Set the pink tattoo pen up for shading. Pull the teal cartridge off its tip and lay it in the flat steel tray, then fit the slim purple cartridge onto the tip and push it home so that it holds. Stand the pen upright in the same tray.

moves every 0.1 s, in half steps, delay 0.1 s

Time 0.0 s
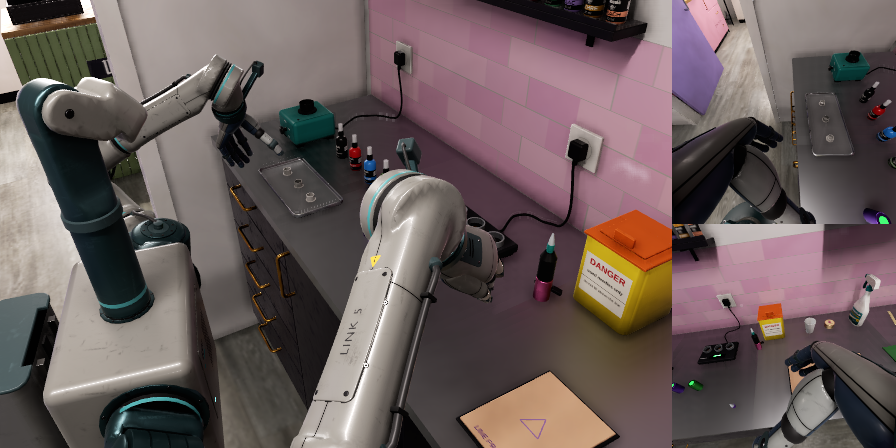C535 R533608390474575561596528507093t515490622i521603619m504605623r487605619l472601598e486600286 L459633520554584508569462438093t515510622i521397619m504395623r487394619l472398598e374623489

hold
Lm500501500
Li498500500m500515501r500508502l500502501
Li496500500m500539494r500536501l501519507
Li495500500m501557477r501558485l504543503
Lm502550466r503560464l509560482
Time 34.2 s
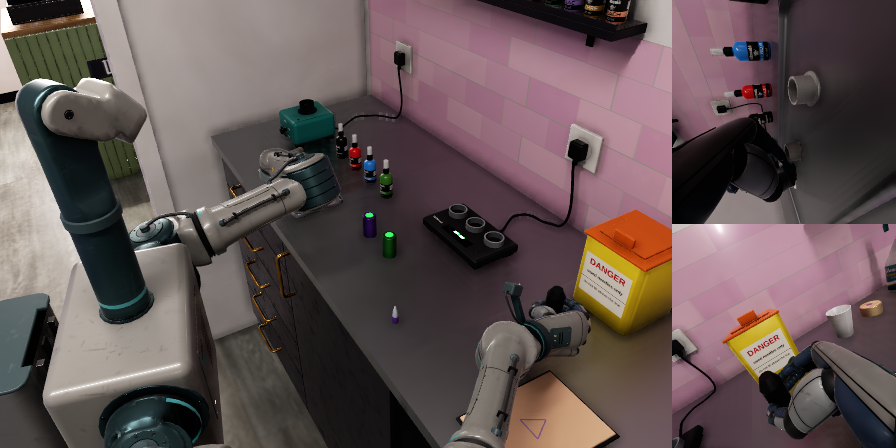C535 R593674434516542589598500482026t515524622i524566623m506565623r492529564l483531557e519638323 L465689590459561568415500448000t515461622i516440622m507468571r492471564l483469557e487625472

L499504502t502494498i501505499r500500499l501500500
L499502502t500499500i500499500r499500500l500500501
Lt500502500i500498501m500500501l500500501
Lt500504500i499496501l500500501
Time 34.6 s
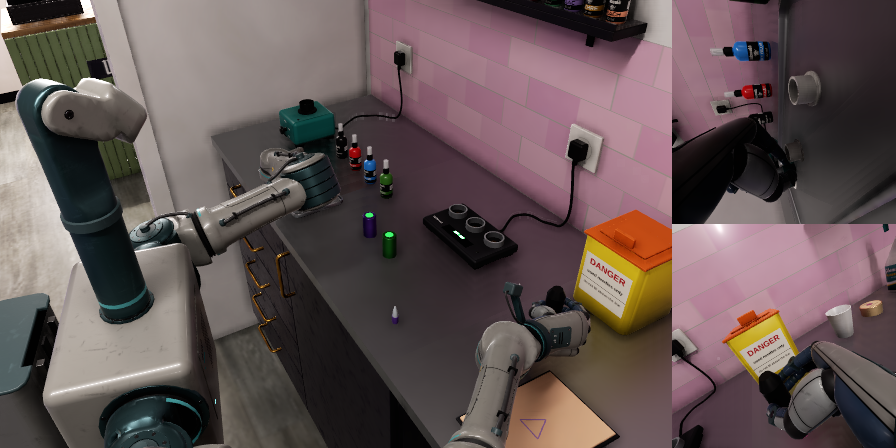C535 R593674434516542589598500482026t515524622i524566623m506565623r492529564l483531557e519638323 L465689590459561567415500448000t515462622i516438622m507467570r492471564l483469557e487625472

Lt500512500i499491501m500500504r500500503l500500502
Lt500514500i499489501m500499507l500499505
Li500493500m500498507r500499509l500500505
Lt500505500m499498506l500499509
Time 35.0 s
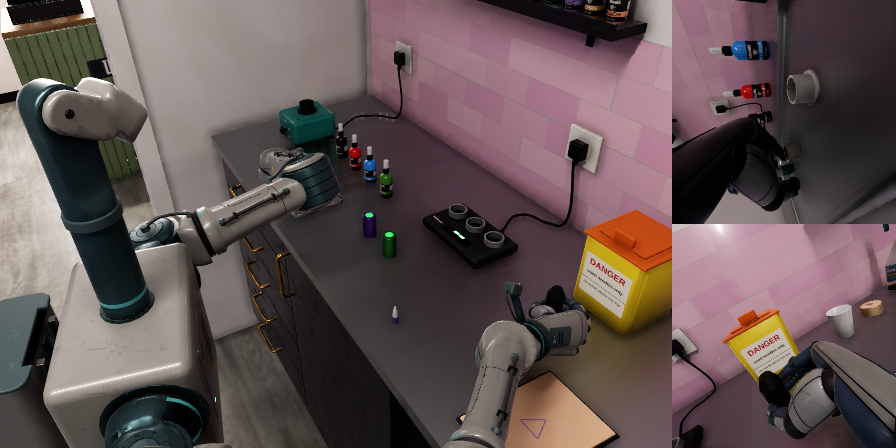C535 R593674435516542589598500482026t515524622i524566623m506565623r492529564l483531557e519638323 L465689590459561567415500448011t515474622i515429623m507467576r492471567l482469560e487625472

L503490495m499498505r499499506l500499505
L508476486r499498505l500498506
L513464478m500499503r500499503l501499504
Rt502519494 L516456472m500499503r500499502l500499504
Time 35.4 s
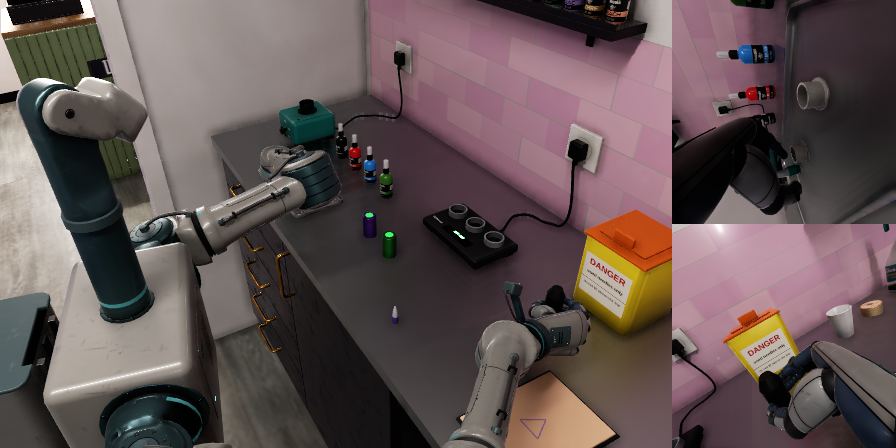C535 R593674435516542589598500482026t515524622i524566623m506565623r492529564l483531557e519638323 L466686588459561567415500448016t515477622i515428623m506464582r491469576l482468568e487623471

L518448469496502500500r500500501l500500502
L522440467488504497500m500499502
L525434459482506494500m500500502
L527432451480508495500
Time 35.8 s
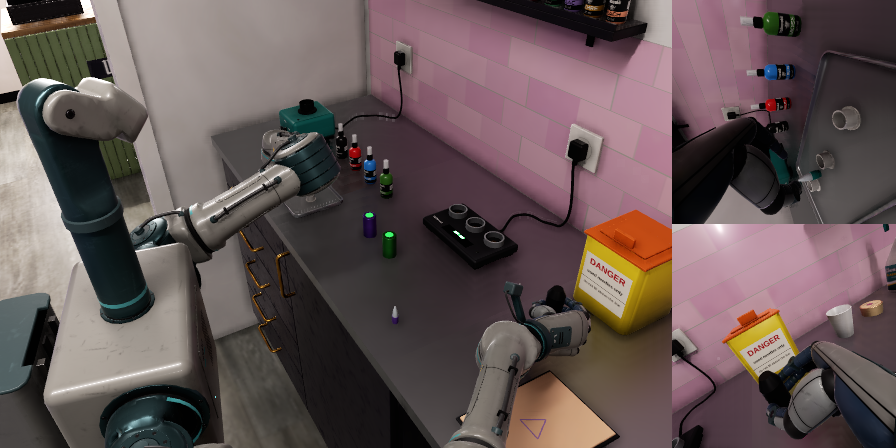C535 R593674435516542589598500482026t516524622i524566623m506565623r492529564l483531557e519638323 L471674581461566565414499450017t515477622i515427623m506464585r491469578l482468570e487611464

L529440443480508495500
L532456435480508495500m500500501
L535474425477510496500
L538488413474512494500
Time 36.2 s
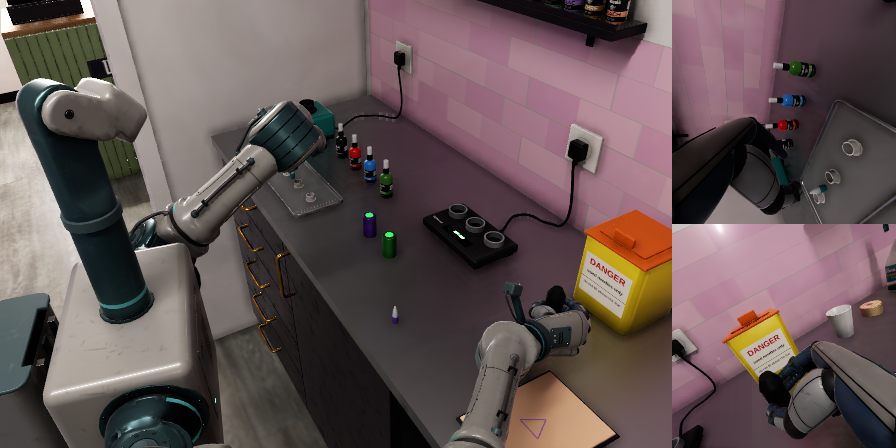C535 R593674434516542589598500482026t516524622i524566623m506565623r492529564l483531557e519638323 L477662567468576557410495456016t515477622i515427623m506464586r491469578l482468570e480593455

L540496405474510494500
L539498402475510495500e486476441
L541500403474510494500
L541500403474510494500e467466455
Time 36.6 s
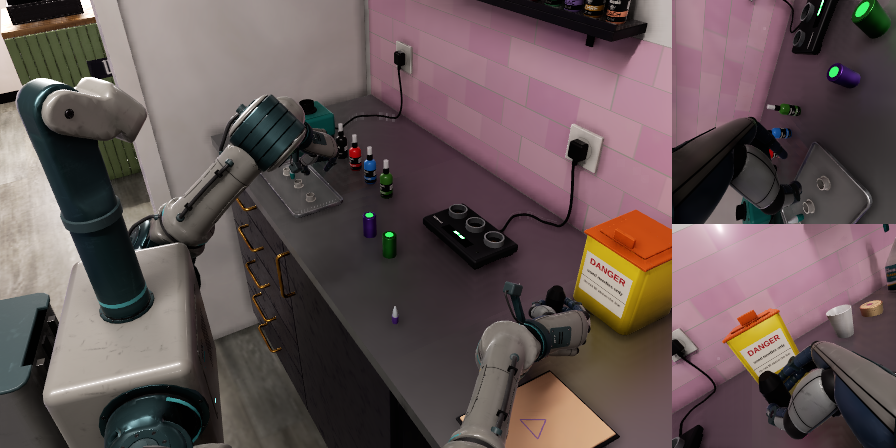C535 R593674434516542589598500482026t516524622i524566623m506565623r492529564l483531557e519638323 L486661546475586545407492464016t515477622i515427623m506464586r491469578l482468570e476585442

L542500402474510494500e449458460
L539500402475510495500e446460466
L540500401475512495500e448466469
L542500402474512494500e449470477
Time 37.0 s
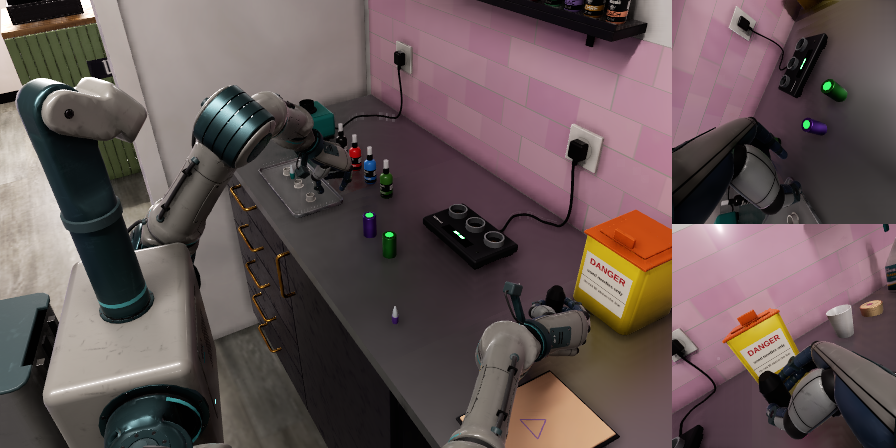C535 R593674435516542589598500482026t516524622i524566623m506565623r492529564l483531557e519638323 L494661524482594530404490473016t515477622i515427623m506464586r491469578l482468570e466577432

L541500403474510494500e449472484
L541500403474510494500e453476486
L542498402474510494500e463484485
L542500402475512495500e459482494
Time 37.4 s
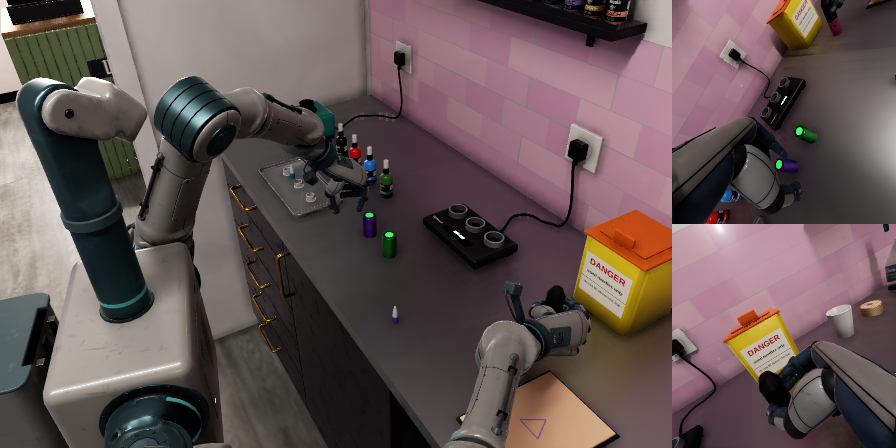C535 R593674435516542589598500482026t516524622i524566623m506565623r492529564l483531557e519638323 L503661502488598513402490482016t515477622i515427623m506464586r491469578l482468570e455571427

L542500402475512495500
L542500402474510494500
L542500402474510494500e481494493
L542500402475510492500e490498489
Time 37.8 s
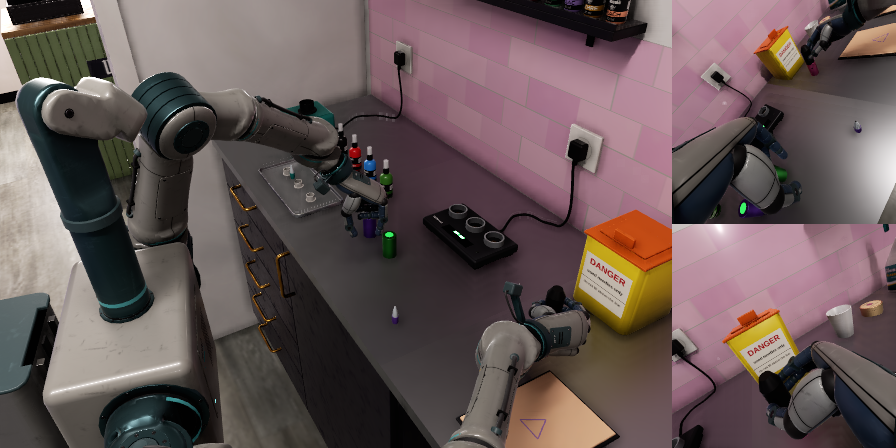C535 R593674435516542589598500482026t516524622i524566623m506565623r492529564l483531557e519638323 L512661480492600497401492492016t515477622i515427623m506464586r491469578l482468570e448568425

L538502409473512491500e497500501
L533506422472512493500e500496523
L529524436472512493500e509496543
L524550447476510493500
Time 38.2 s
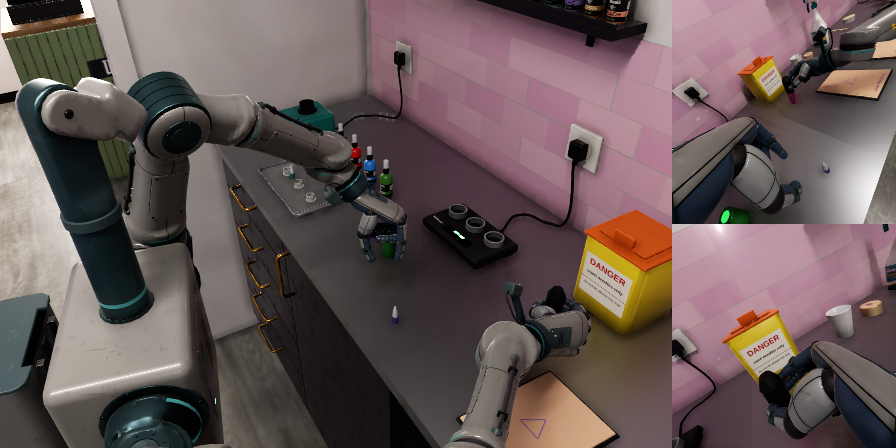C535 R593674434516542589598500482026t516524622i524566623m506565623r492529564l483531557e519638323 L520662461496598479400496501016t515477622i515427623m506464586r491469578l482468570e447568425

L518562462481506496500
L510554483486504496500
L502536497
L499516502497502498500
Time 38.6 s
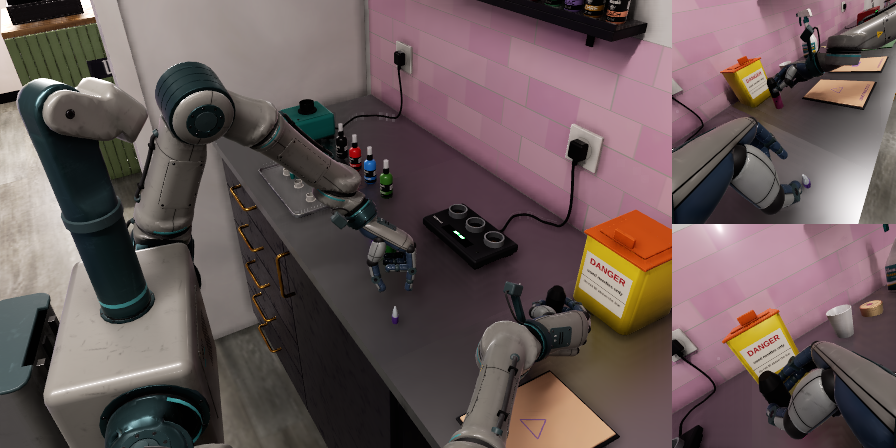C535 R593674434516542589598500482026t516524622i524566623m506565623r492529564l483531557e519638323 L523674454497594467400500507016t515477622i515427623m506464586r491469578l482468570e453569436

hold
hold
L499516495
L495532492e519508504
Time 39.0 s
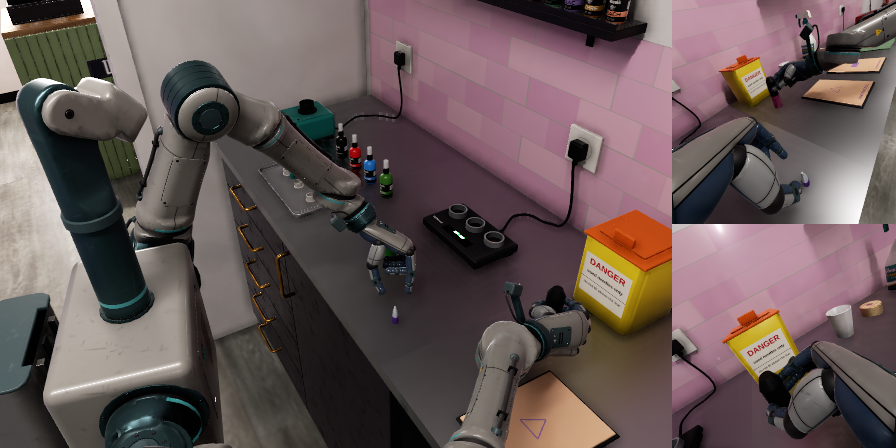C535 R593674434516542589598500482026t516524622i524566623m506565623r492529564l483531557e519638323 L523675454498594466400500507016t515477622i515427623m506464586r491469578l482468570e454569439

L493540491
L496538491
L496534491
L496528491
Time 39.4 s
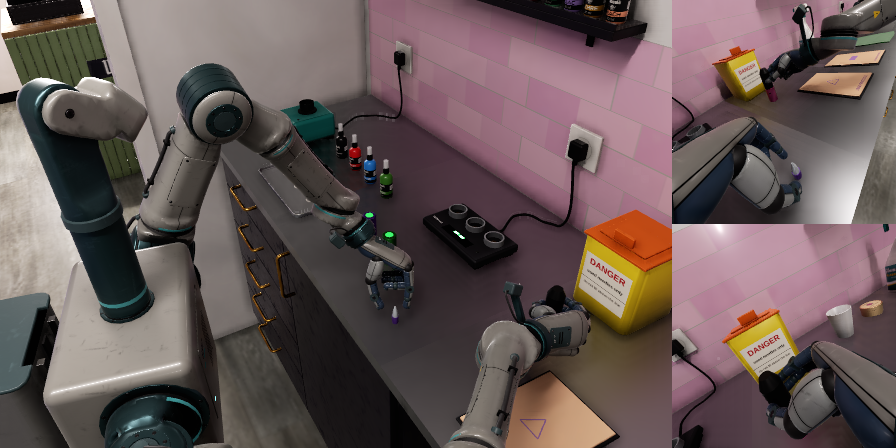C535 R593674435516542589598500482026t516524622i524566623m506565623r492529564l483531557e519638323 L522684452498594466400500507016t515477622i515427623m506464586r491469578l482468570e458572441

L498522492
L500518493
L500512496
hold
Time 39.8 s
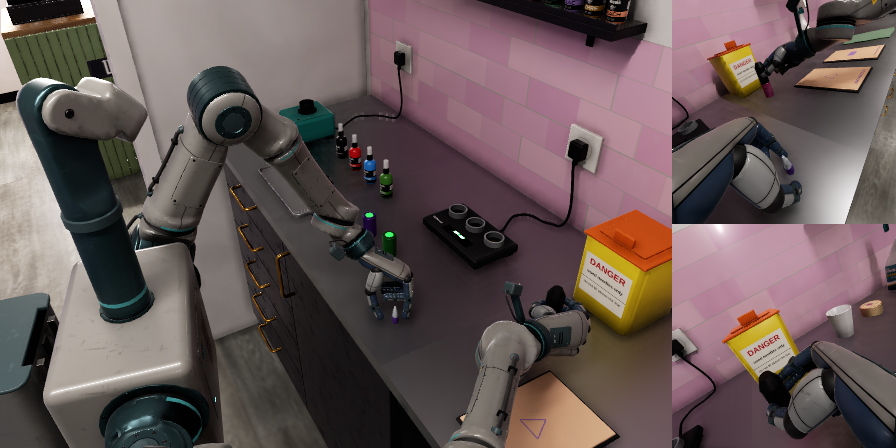C535 R593674435516542589598500482026t516524622i524566623m506565623r492529564l483531557e519638323 L521689450497594466400500507016t515477622i515427623m506464586r491469578l482468570e461573443

hold
hold
L501500498t500494499i500502500
L501502498
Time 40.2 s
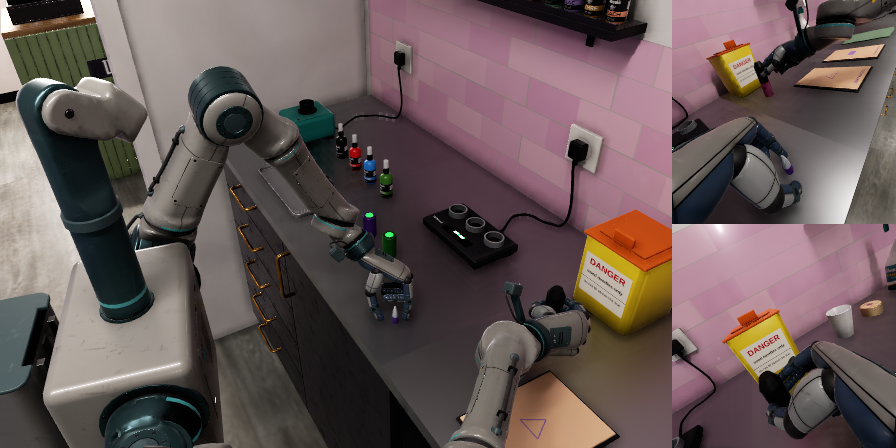C535 R593674435516542589598500482026t516524622i524566623m506565623r492529564l483531557e519638323 L521689450498594466400500507016t515477622i515428623m506464586r491469578l482468570e462574443

L501502498t500494499
Lt500496500i500501500
Li500502500
Lt500497500i500497500
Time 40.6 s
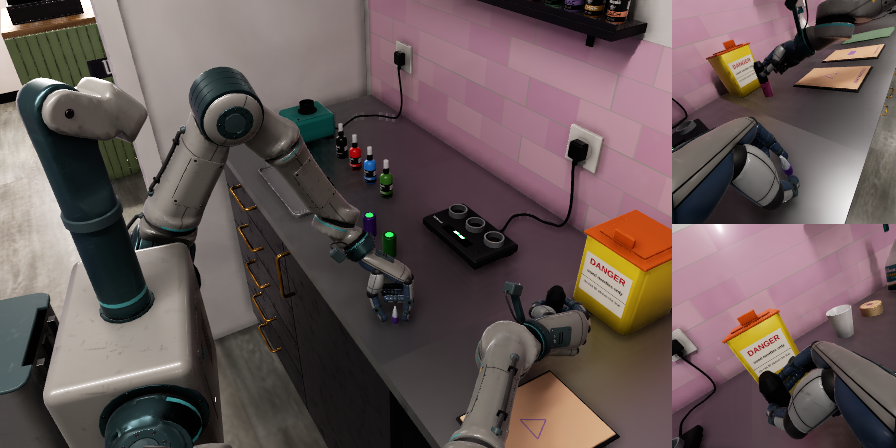C535 R593674435516542589598500482026t516524622i524566623m506565623r492529564l483531557e519638323 L522689450498594466400500507008t515470622i516430623m506464586r491469578l482468570e462574443

Lt500497500
Lt500496500
Li500498500
Lt499497500i499498500
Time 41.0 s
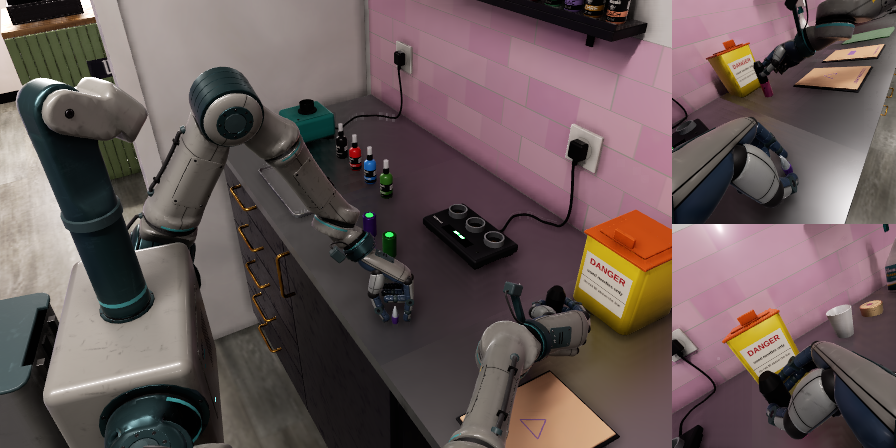C535 R593674435516542589598500482026t516524622i524566623m506565623r492529564l483531557e519638323 L522689450498594466400500507006t515467622i516427623m506464587r491469578l482468570e462574443

Lt499497500i499498500
Lt500497500
Li500498500
Lt500501499i500501500
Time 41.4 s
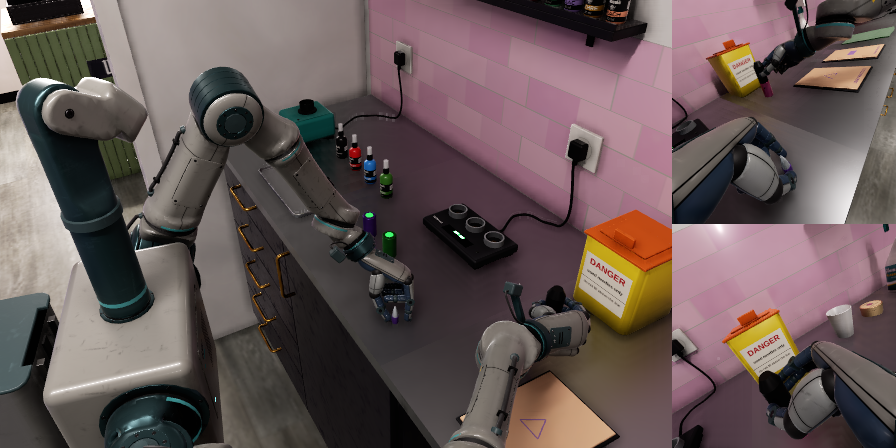C535 R593674435516542589598500482026t516524622i524566623m506565623r492529564l483531557e519638323 L522689450498594466400500507003t515463622i515425623m506464587r491469578l482468570e462574443

Lt501494497i501509499m500501498r500501497l501500499
Lt500499500i500503500m500500501r500500499l501500501
Lt500500501i500502500m500500501
L500498500i499500501
